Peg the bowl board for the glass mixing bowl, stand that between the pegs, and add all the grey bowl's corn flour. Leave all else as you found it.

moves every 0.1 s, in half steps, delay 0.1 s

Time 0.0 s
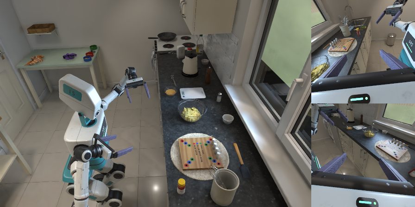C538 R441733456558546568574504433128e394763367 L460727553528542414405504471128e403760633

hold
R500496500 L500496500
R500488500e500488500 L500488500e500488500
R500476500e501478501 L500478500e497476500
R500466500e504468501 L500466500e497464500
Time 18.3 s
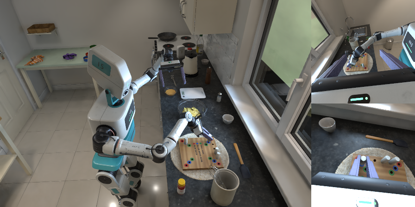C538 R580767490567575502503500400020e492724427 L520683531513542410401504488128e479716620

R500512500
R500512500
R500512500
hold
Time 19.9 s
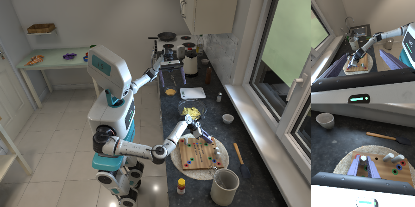C538 R580770490567574502503500400027e492726427 L520683531513542410401504488128e479716620

R489452498
R487442494
R494454465500500503500
R505478432500500506500
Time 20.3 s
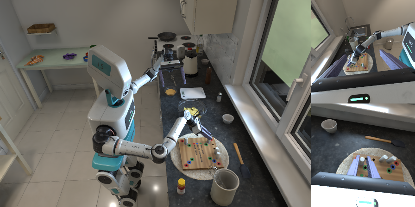C538 R577760487566575502503500400027e492721423 L520683531513542410401504488128e479716620

R512492409500500506500
R513500402499500507500
R513502404499500507500
R512502414499500507500
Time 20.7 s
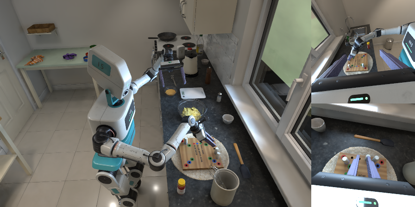C538 R580759466563578502503500400027e489721410 L520683531513542410401504488128e479716620

R509502436500500506500
R506500457500500503500
R502500480
hold
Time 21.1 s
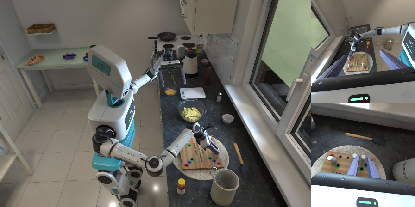C538 R581759456561580502503500400027e486720404 L520683531513542410401504488128e479716620

hold
R501502501
hold
R503508500
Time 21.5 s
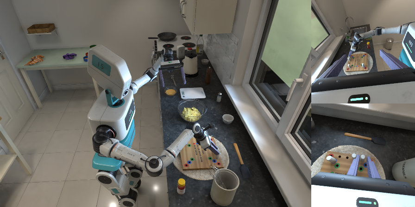C538 R581759456561580502503500400027e487720405 L520683531513542410401504488128e479716620

R508520500
R517534499
R524544500
R521544500
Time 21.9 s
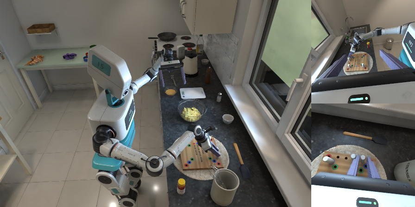C538 R585766456560580502503500400027e487723407 L520683531513543410401504488128e479716620

R514536502
R508522500500500500500
R503510500
hold
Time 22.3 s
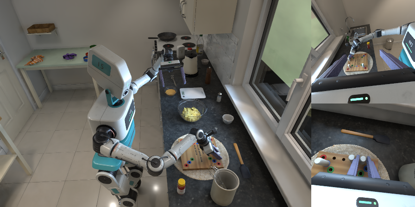C538 R587772456560580502503500400027e487725409 L520683531513542410401504488128e479716620

hold
R500500500500500500473
hold
hold
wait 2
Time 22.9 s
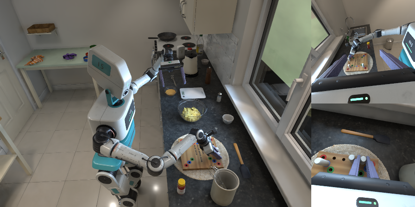C538 R587772456560580502503500400020e487725409 L520683531513542410401504488128e479716620

hold
R500492500
R500480500
R492470500
R477466498
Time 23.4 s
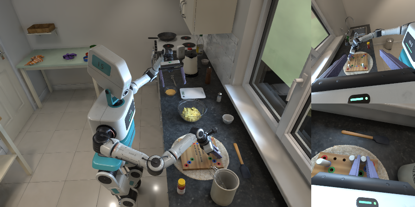C538 R586768456561580502503500400021e487724408 L520683531513542410401504488128e479716620

R452468497
R426476493
R409490488
R404498484
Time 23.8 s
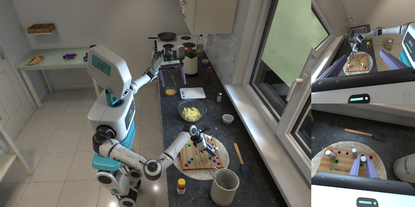C538 R572763455561579502503500400021e482724398 L520683531513542410401504488128e479716620

R403500483
R401500482e460498446
R407502481
R415506484
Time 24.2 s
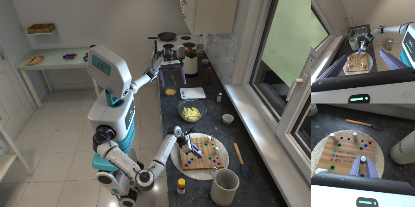C538 R551763451561579502503500400021e473724386 L520683531513542410401504488128e478716620

R437512489
R466522493
R489522498
R497512500
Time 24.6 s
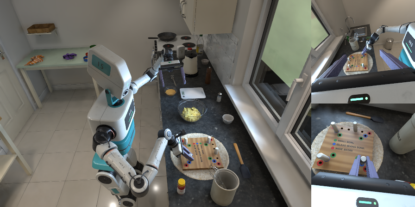C538 R542766450560580502503500400021e469726382 L520683531513542410401504488128e478716620

hold
hold
R499504499
R499508499
R500512500
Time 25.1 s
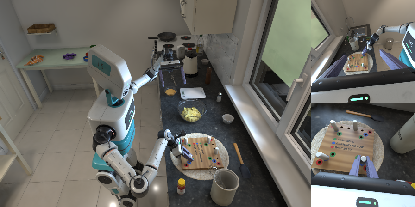C538 R541767450560580502503500400021e469727382 L520683531513542410401504488128e478715620

R500512500
R500512500
R500512500
R500508500
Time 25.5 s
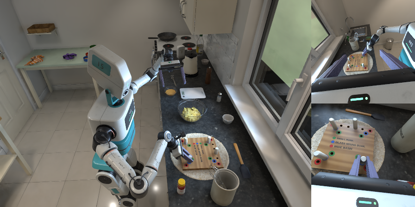C538 R541770450560580502503500400021e468728382 L520683531513542410401504488128e478715620

hold
hold
hold
R500504500
R500506500
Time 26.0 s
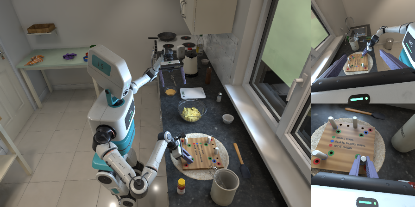C538 R541771450560580502503500400021e468728382 L520683531513542410401504488128e478715620

R500508500
R500508500500500500510
R500506500500500500507
R500504500
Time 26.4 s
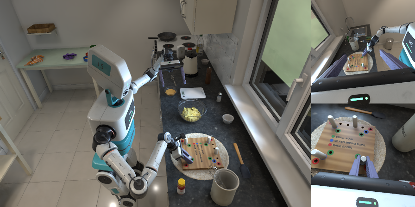C538 R541772450560580502503500400029e468729382 L520683531513542410401504488128e478715620

hold
R500496500
R497486500
R493472499
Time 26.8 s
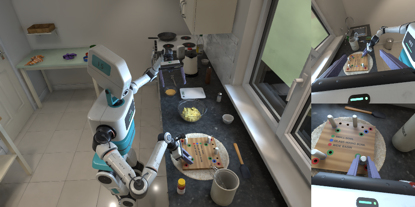C538 R541771450560580502503500400028e468729382 L520683531513542410401504488128e478716620

R489454498
R492442500
R522454514500500497500
R560476526
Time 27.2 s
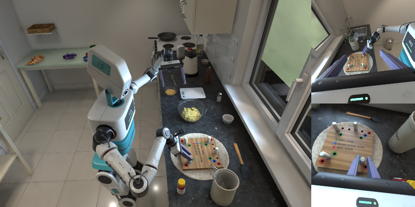C538 R541761451561579502503500400028e470724383 L520683531513542410401504488128e478715620

R583490533501500496500e544490547
R593496537501500493500
R598500537501500493500
R598502537500500494500
